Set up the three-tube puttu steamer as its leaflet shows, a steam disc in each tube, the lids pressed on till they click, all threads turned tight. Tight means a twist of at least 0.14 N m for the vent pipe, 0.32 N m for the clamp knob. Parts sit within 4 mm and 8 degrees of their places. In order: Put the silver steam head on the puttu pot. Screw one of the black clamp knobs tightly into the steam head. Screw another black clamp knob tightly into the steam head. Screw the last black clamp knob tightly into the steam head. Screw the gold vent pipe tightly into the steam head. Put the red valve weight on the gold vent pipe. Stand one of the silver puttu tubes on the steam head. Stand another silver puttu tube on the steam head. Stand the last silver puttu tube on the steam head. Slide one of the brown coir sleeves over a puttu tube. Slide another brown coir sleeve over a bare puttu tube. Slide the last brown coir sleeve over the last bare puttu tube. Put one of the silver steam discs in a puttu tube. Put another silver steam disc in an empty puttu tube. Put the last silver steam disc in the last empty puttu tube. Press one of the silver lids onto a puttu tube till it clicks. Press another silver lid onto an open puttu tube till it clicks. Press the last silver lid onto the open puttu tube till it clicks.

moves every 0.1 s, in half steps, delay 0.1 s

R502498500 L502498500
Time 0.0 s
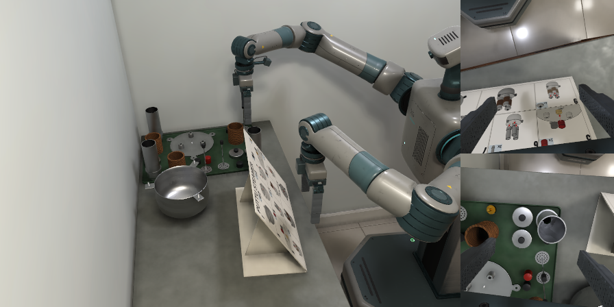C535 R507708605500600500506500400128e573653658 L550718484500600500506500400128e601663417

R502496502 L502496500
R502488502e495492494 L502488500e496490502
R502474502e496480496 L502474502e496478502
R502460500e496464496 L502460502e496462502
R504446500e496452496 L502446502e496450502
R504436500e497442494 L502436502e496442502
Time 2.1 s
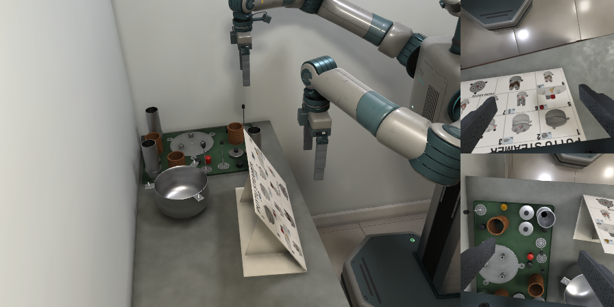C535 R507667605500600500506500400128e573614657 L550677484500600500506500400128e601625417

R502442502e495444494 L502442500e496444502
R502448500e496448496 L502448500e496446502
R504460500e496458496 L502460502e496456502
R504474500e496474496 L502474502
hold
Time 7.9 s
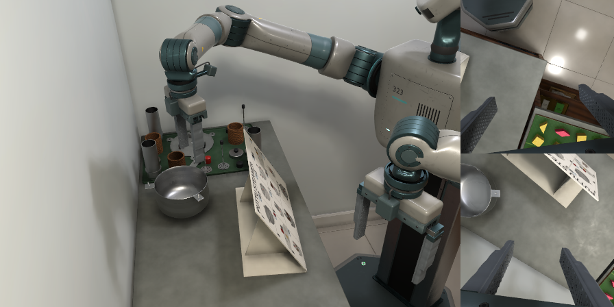C535 R469660475500600500553500415057e497603555 L571667390500600500558500418128e649612359

R472566628500534500500e495538612
R473568630500534500500e501538611
R474568627500534500500
R474568627500534500500
R474568627500536500500
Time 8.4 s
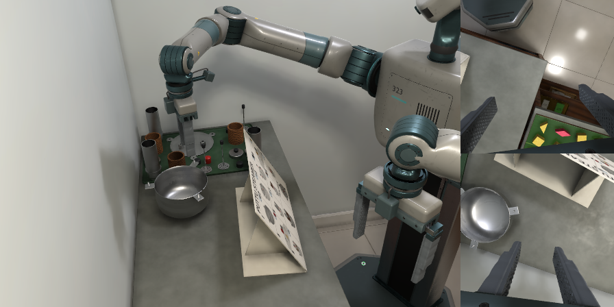C535 R463673499500600500533500406050e497610578 L571666390500600500558500418128e649612359

R472570628500536500500
R472570628500536500500
R472568628500534500500e523544587
R474568627500534500500e525542582
R474568627500534500500e529540579
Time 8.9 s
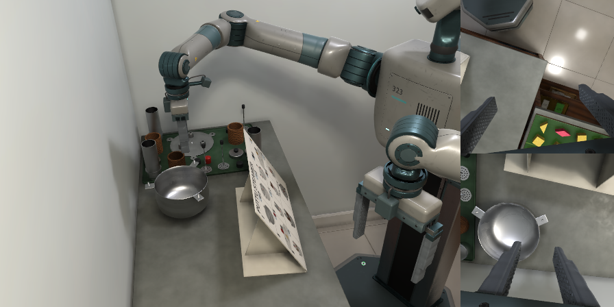C535 R457687524500600500509500400050e500620599 L571666390500600500558500418128e649612359

R474568627500534500500e529540573
R472568628500534500500
R472568628500536500500
R474568627500536500500
R474568627503536501500
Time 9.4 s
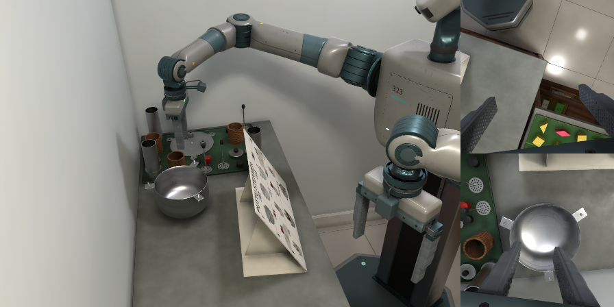C535 R451701549500600499486499401050e507628615 L571666390500600500558500418128e649612359

R474566627503534501500
R474566625503534501500
R474566627500534500500
R472568626501534502500
R472568628501536502500
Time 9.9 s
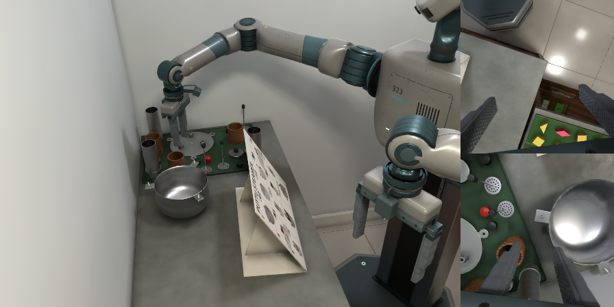C535 R446714574501600500463500407050e513636625 L571666390500600500558500418128e649612359

R472568628501536502500
R474566627501536502500e509516510
R474566627501534502500
R474566627501534502500
R474566625503534501500
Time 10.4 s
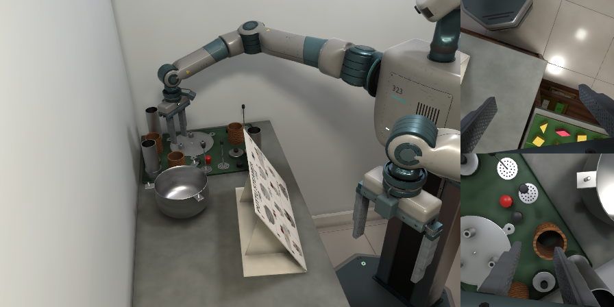C535 R440728599501600499442500419050e517640630 L571666390500600500558500418128e649612359

R474564621503534501500
R474558613503530501500
R481546594501524502500
R486534569501518502500
R492518542
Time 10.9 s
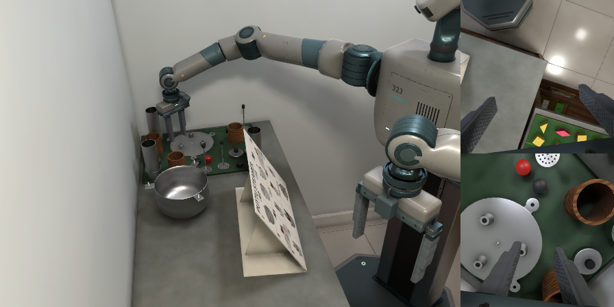C535 R434741622501600499426500433050e514644627 L570666390500600500558500418128e649612359

hold
hold
hold
hold
hold
hold
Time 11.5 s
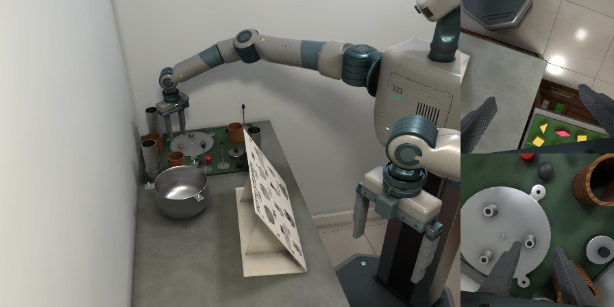C535 R433744628500600500423500437050e513646625 L571666390500600500558500418128e649612359

R506496498
R506494498
R506494498
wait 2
R509520508
R514544517500502500500
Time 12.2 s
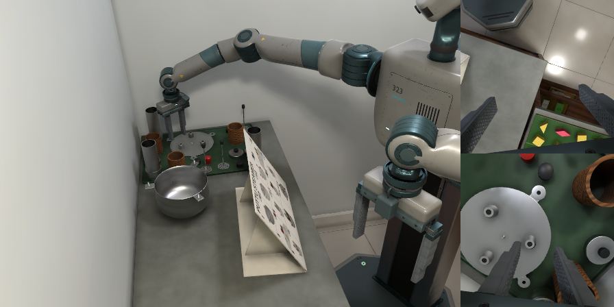C535 R433744627500600500423500437050e514646626 L571666390500600500558500418128e649612359

R515568521
R512578517500504500500
R507570510
R506554505
R504530501
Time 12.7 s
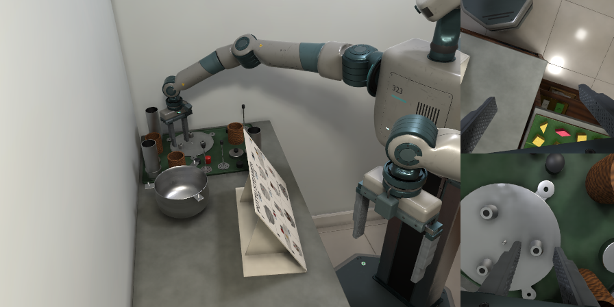C535 R435756630501600500422500438050e512651623 L571666390500600500558500418128e649612359

hold
R504502499
hold
R504498499501500502460
R502496499501500502460
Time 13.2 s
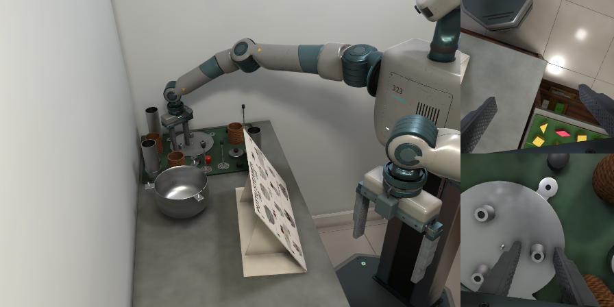C535 R435760631500600500421500438050e511654621 L571666390500600500558500418128e649612359

R502496499500500500461e493498490
R503496501500500500500
R503492501
R502474499
R504448499500496500500
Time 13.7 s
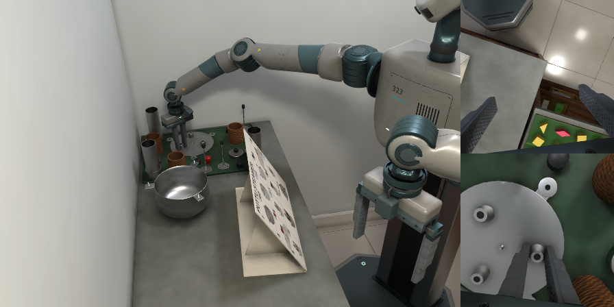C535 R435760631500600500421500438023e511653621 L571666390500600500558500418128e649612359

R507412496502490499500
R512382492502484499500
R520362477500480500500
R531362465500478500500
R548376445499478498500
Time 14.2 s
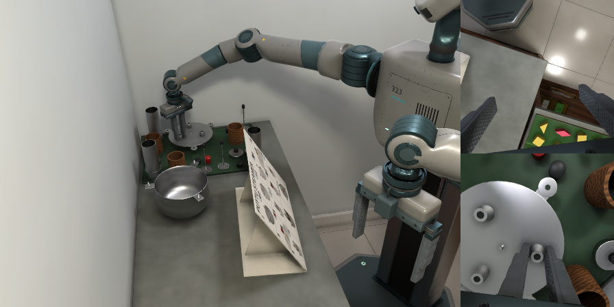C535 R436745630500600500426500433023e516646629 L571666390500600500558500418128e649612359

R561396427499478498500
R572420409499478498500
R578438394500476500500
R577452382499476498500
R571458376499476498500
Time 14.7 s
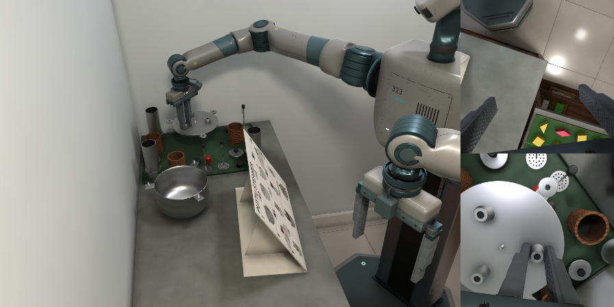C535 R447726616499600500437499422023e528643641 L571666390500600500558500418128e649612359

R561462370499476498500
R553464366501476497500
R545464361501476497500
R539466360501476497500e452478454
R532466365499476498500e446472448
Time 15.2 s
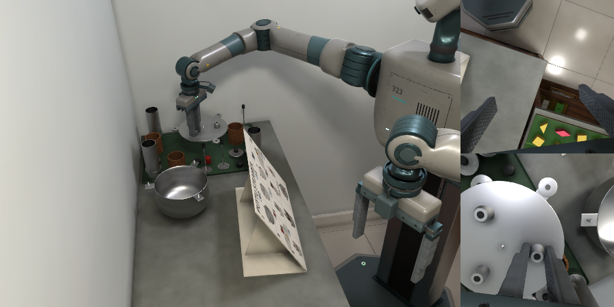C535 R457720594499600500449499414023e528642640 L570666390500600500558500418128e649612359

R528468374499478498500e445470444
R521472397499482498500e453474450
R516478424
R509484455
hold
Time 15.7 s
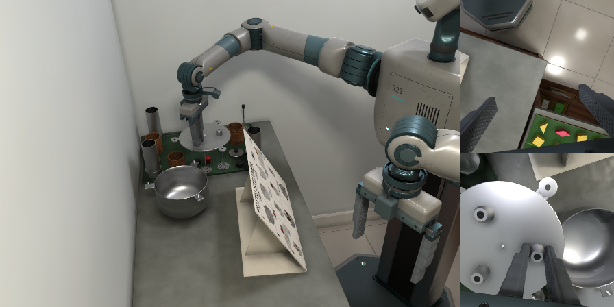C535 R462714568500600499462499407023e519638632 L570667390500600500558500418128e649612359

R504494492502498499500
hold
R504494499
R504494499
R499496490
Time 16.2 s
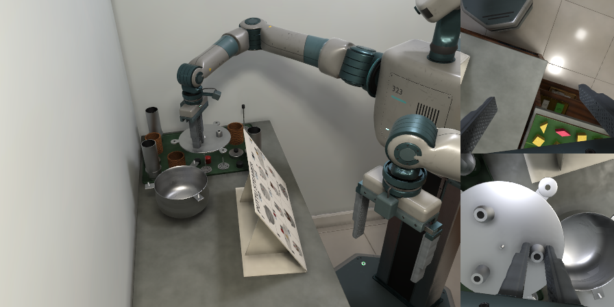C535 R463714565500600499463499407023e518637630 L570666390500600500558500418128e649612359

R487500473
R473504446
R456510419
R446514399
R441516389503500501500e427484384
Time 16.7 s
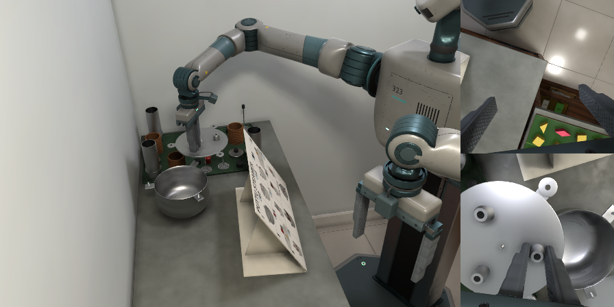C535 R459715559500600499463500407023e513636624 L571666390500600500558500418128e649612359

R439518385e428488374
R439520385503502501500e435492371
R444526394e442502373
R453536408e455510388
R465540433e466516410
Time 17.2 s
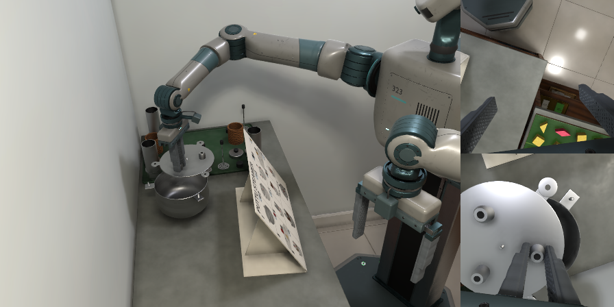C535 R446720537501600500463500407023e499634601 L570666390500600500558500418128e649612359

R481540460e480518441
R493530483e490512468
hold
hold
hold
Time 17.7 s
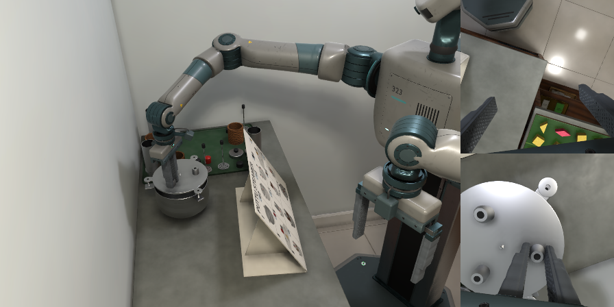C535 R442727528500600500463500407023e495636591 L570666390500600500558500418128e649612359

hold
hold
R503496501
R503496501
R503500501
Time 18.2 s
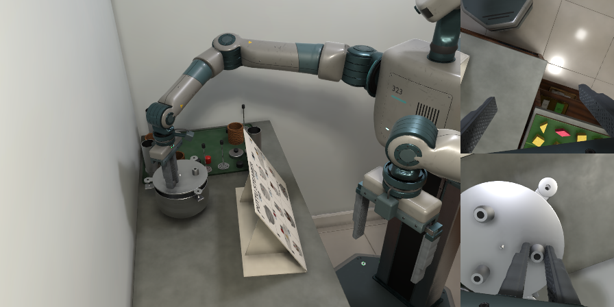C535 R441728528500600500463500407023e495636591 L570666390500600500558500418128e649612359

R503502501
R503506501
R503508501
R504510499
R504510499
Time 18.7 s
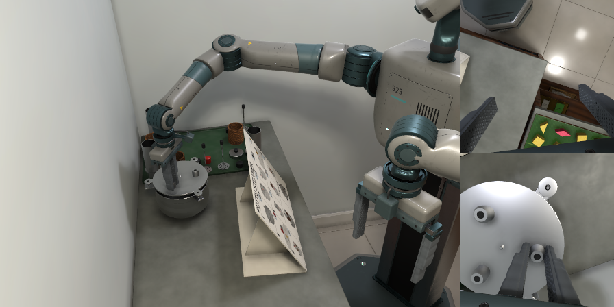C535 R441730528500600500463500407023e495637590 L570666390500600500558500418128e649612359

R504510499
R504510501
R504510501
R504510501
R503506501
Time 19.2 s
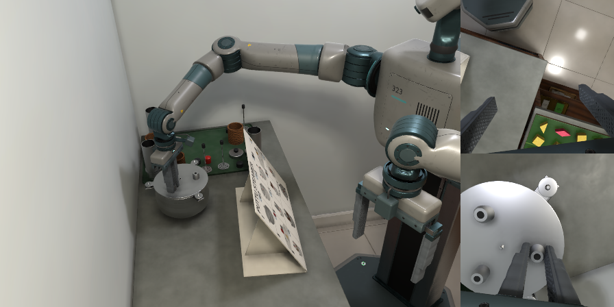C535 R441733528500600500463500407023e495639590 L570666390500600500558500418128e649612359

hold
hold
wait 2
R506500500
R511500501
R515500502
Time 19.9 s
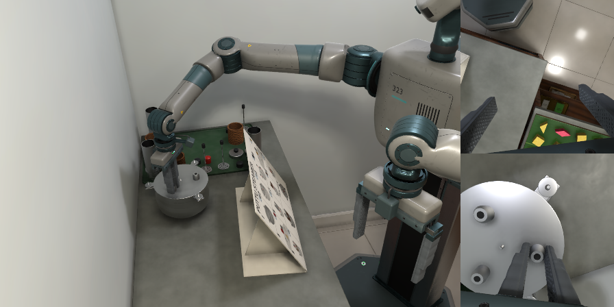C535 R441734528500600500463500407023e495639589 L571666390500600500558500418128e649612359

R520500502
R522500504
R502494499502500499500
hold
hold
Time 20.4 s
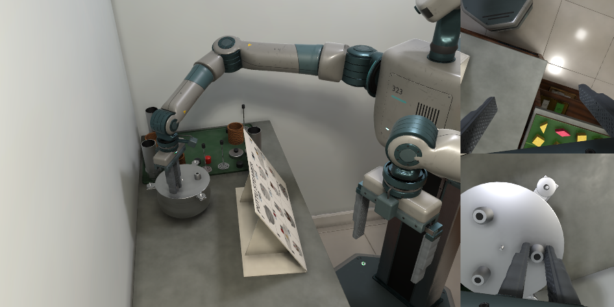C535 R443734528500600500463500407023e495639591 L571666390500600500558500418128e649612359

hold
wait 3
R504494501
R509494501
R513494502
R518494503
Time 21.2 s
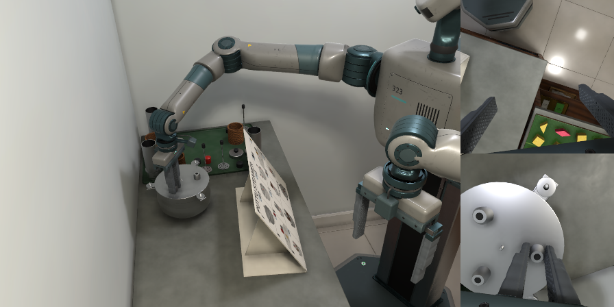C535 R443734528500600500463500407023e495639590 L570666390500600500558500418128e649612359

R520494504500500500500
R522494504
R522494504
R521494502
R520496502
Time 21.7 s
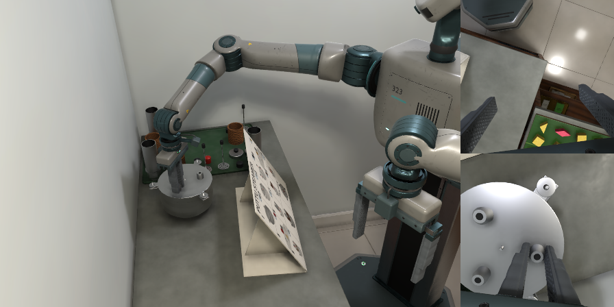C535 R446733528499600500464500407023e496639593 L571666390500600500558500418128e649612359

R522496504
R520496504
R520496502
hold
R509496501
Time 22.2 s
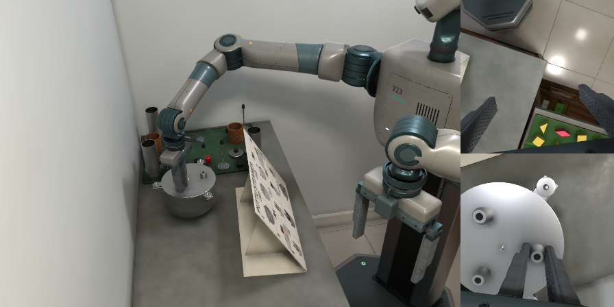C535 R449734529500600500464500407023e496638595 L570666390500600500558500418128e649612359

R504494501
hold
hold
R503498501498502501523
hold
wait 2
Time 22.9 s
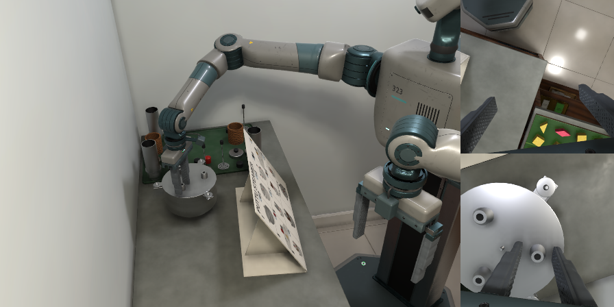C535 R449733529500600500463500407046e497639596 L571666390500600500558500418128e649612359

R502492499
R502468499
R500440508
R497416532
R492414563
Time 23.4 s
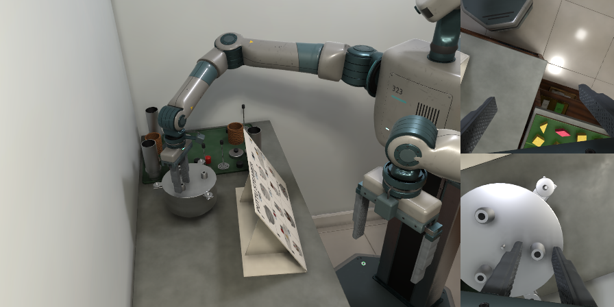C535 R449730529500600499463499407046e497637596 L570667390500600500558500418128e649612359

R484440597e527484561
R479474622e531494566
R477506637
R483524641500500500493
R491532641
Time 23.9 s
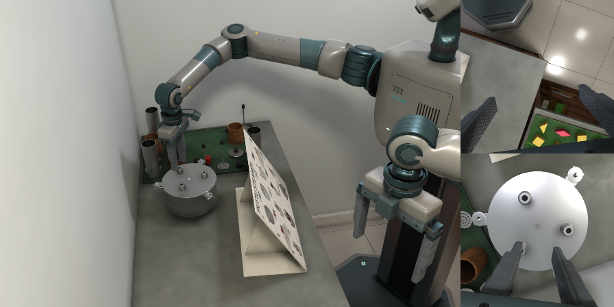C535 R446720547500600499463499407046e503635609 L571666390500600500558500418128e649612359

R500534642
R512534641
R523536642
R532538639
R539544634
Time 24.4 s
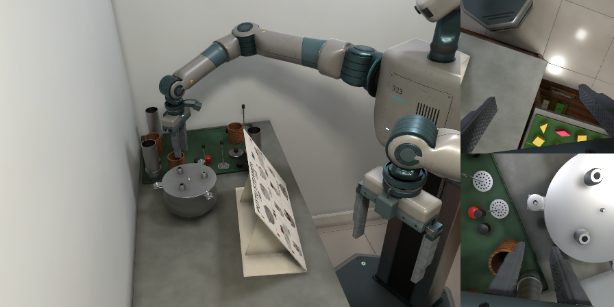C535 R445727575500600499463499407039e513639625 L571666390500600500558500418128e649612359

R541556626
R539574612
R532590589
R524598564
R516586537
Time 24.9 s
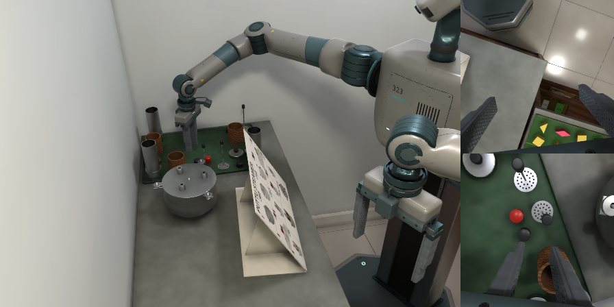C535 R452740598500600499463499407039e524644637 L571666390500600500558500418128e649612359

R510566520
R506536506
R505516503
hold
hold
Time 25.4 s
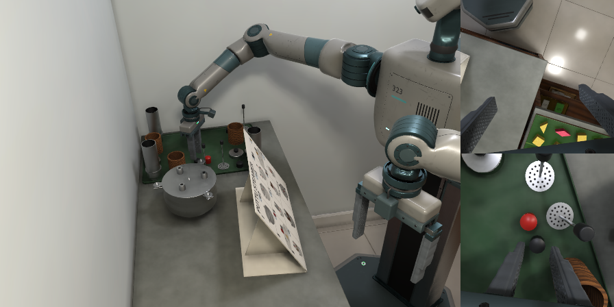C535 R454753603500600499463499407039e523646636 L570666390500600500558500418128e649612359

hold
R502516499
R504534499e480504481
R506546498e476502478
R503542497
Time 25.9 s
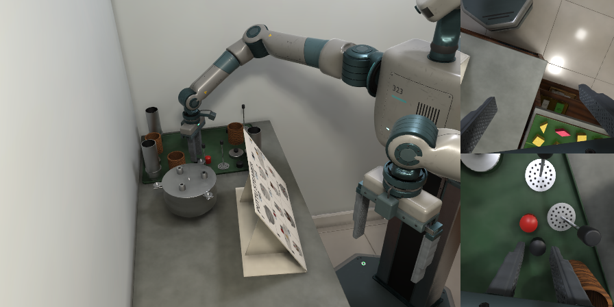C535 R454756604500600499463499407039e522646635 L571666390500600500558500418128e649612359

R503526497
R502512499
hold
hold
hold
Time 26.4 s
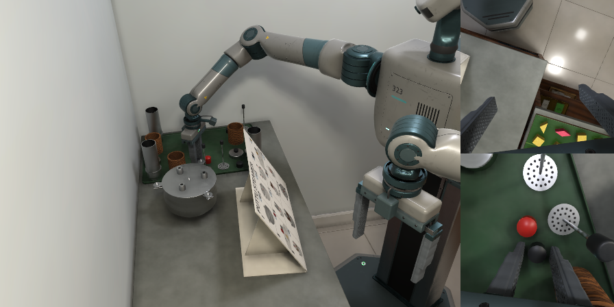C535 R454761603499600499463499407039e520646633 L571666390500600500558500418128e649612359

R502496499502500499461
hold
hold
hold
R504494499
R504476499
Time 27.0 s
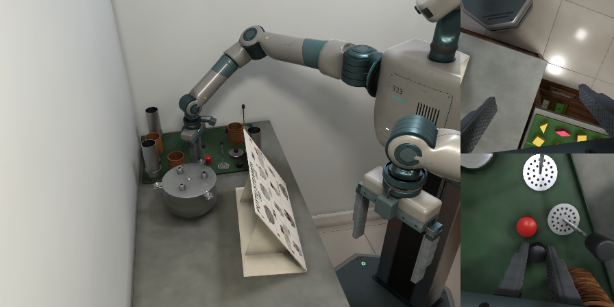C535 R454761603500600500463500407026e519646633 L570666390500600500558500418128e649612359

R501450497498496501500
R496416489498490501500
R490392474500484500500
R480382450500478500500
R469386428502476499500
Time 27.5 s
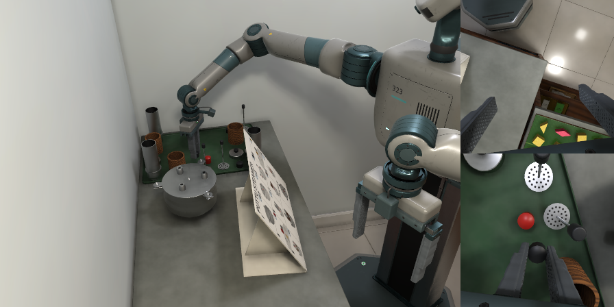C535 R453749601499600499468499405026e523645636 L571666390500600500558500418128e649612359

R461402407502476499500
R452420393500476500500
R450436386500476500500
R446448379500474500500e430474409
R445458375500474500500
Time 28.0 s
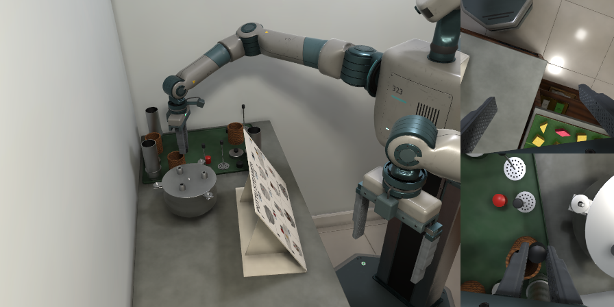C535 R444732582500600500484500401026e516641628 L570667390500600500558500418128e649612359

R444462373501474502500
R443466371501476502500
R443468371501476502500
R443470371501476502500
R444472373501474502500
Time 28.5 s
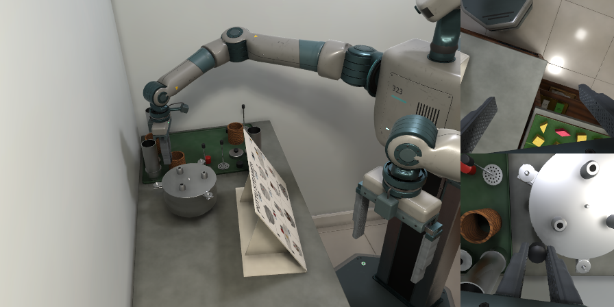C535 R433725557500600500501500400026e502637608 L570666390500600500558500418128e649612359

R449486382499476503500e451500369
R456502398499480503500
R471518432501486502500
R484526461
R495522485
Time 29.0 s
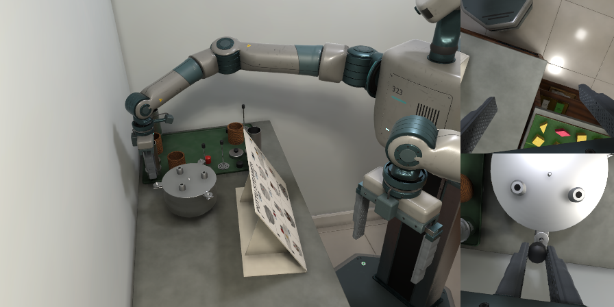C535 R423725537500600500515500401026e493638585 L571667390500600500558500418128e649612359

hold
R502502499498500501500
hold
hold
hold
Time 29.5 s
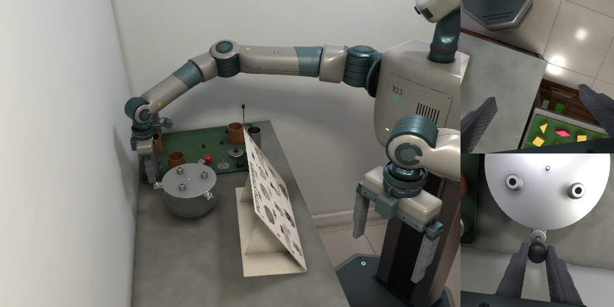C535 R423727536499600500516500401026e493639582 L571666390500600500558500418128e649612359

R511500503
R520504502
R522510504
R520512502
R513510502
hold
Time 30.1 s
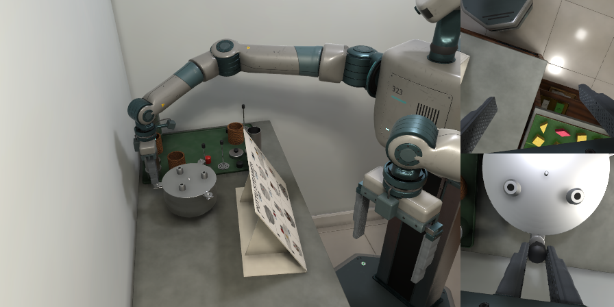C535 R425729536499600499516500401026e493639585 L571666390500600500558500418128e649612359

hold
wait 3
R503496501
R503500501
R503504501
R503510501
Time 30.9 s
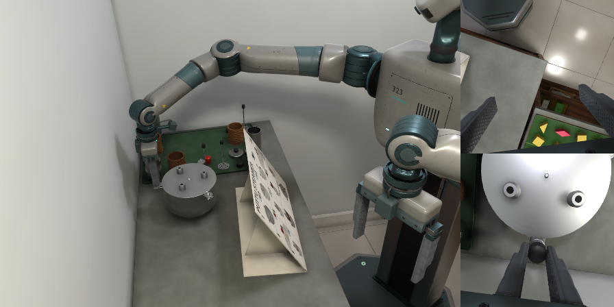C535 R426730537500600499516500401026e493640585 L571666390500600500558500418128e649612359

R503512501
R503512501
R504510501
hold
R504502501
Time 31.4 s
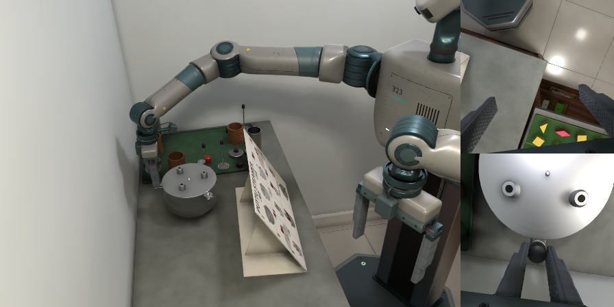C535 R426732537499600499516499401026e493641585 L571666390500600500558500418128e649612359

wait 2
R504502501502508499500
R504502501502546499500
R504502501499592498500
R504502501499630498500e496496487
R504502501499648498500
